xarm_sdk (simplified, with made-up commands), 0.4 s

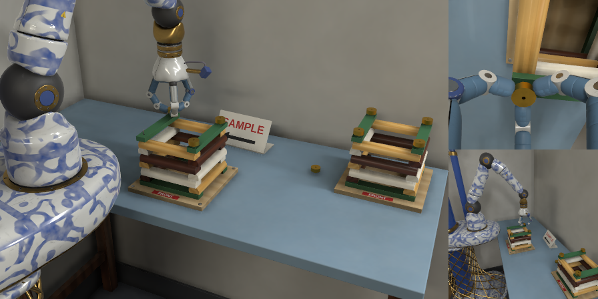R 439 15 947, -1 0 -100, -98 18 1, 22, tips 0 -18 133, 17 10 133, -16 9 134. Base. Camera -430 -826 1463, 70 55 -46, 61 -79 0
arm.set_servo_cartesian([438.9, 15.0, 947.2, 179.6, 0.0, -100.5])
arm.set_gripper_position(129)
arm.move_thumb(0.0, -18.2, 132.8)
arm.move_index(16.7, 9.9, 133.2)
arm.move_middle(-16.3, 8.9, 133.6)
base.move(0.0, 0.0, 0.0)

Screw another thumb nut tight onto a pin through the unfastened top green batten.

arm.set_servo_cartesian([439.1, 15.0, 947.0, 179.6, -0.1, -99.5])
arm.set_gripper_position(27)
arm.move_thumb(0.0, -13.5, 128.8)
arm.move_index(7.5, 4.2, 126.9)
arm.move_middle(-6.8, 4.2, 127.1)
base.move(0.0, -0.1, 0.0)
